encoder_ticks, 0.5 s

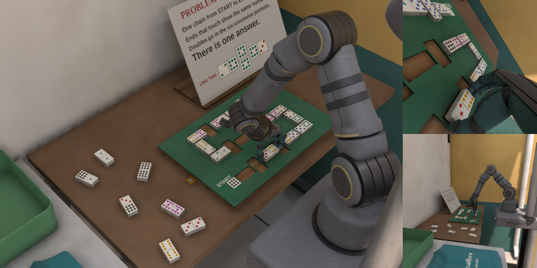R joints 23 37 19 123 -72 53 142, 370 -136 35, -12 -1 -99, 0 -100 1, 49, tips 12 7 105, 17 69 105, 3 69 105. Torso joints 585. Base. Camera -162 646 1017, 51 -50 -70, -70 -71 0
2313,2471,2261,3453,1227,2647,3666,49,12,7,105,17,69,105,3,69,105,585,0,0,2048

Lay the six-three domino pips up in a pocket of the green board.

2308,2484,2254,3449,1218,2642,3676,34,11,20,104,17,61,104,3,64,104,585,0,0,2048
